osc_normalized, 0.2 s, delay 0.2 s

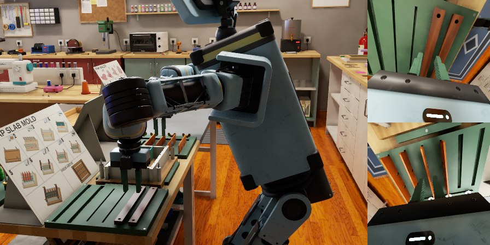R 401 -278 66, 0 0 -100, 100 0 0, 20. L 353 250 51, 0 0 -100, -100 -1 0, 30. Base. Camera -27 1306 555, 19 -95 -26, -98 -19 -2

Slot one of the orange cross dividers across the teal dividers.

[-0.002, 0.000, -0.115, 0.000, 0.000, 0.000, 0.63, 0.000, 0.000, 0.000, 0.000, 0.000, 0.000, 0.46, 0.000, 0.000, 0.000]
